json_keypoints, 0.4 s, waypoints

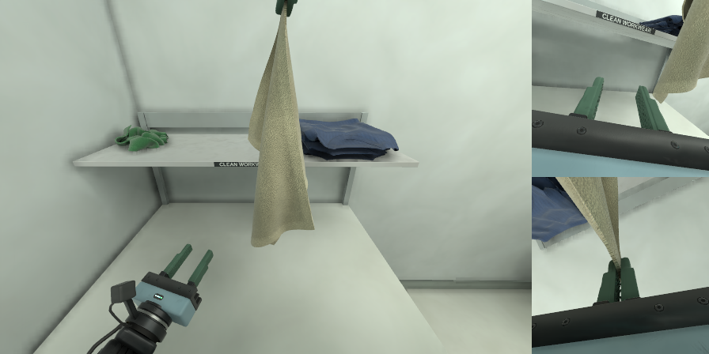R 553 -31 1559, 92 12 -38, -5 98 19, 4. L 459 155 1095, 94 -30 13, -31 -95 -1, 46. Base. Head 0 26. Camera 146 0 1441, 90 0 -44, 0 -100 0
{"right": {"points": [443.1, -45.6, 1605.4, 553.5, -42.9, 1556.9, 552.3, -19.5, 1561.5]}, "left": {"points": [346.1, 191.2, 1079.7, 449.4, 123.6, 1095.1, 469.4, 186.0, 1095.6]}, "base": [0.0, 0.0, 0.000], "head": [0.000, 0.452]}

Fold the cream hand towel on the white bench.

{"right": {"points": [442.0, -47.0, 1601.3, 554.7, -44.8, 1558.1, 552.0, -19.1, 1560.3]}, "left": {"points": [346.2, 191.4, 1080.1, 449.1, 123.0, 1094.9, 469.6, 185.9, 1095.7]}, "base": [0.4, 0.0, 0.000]}
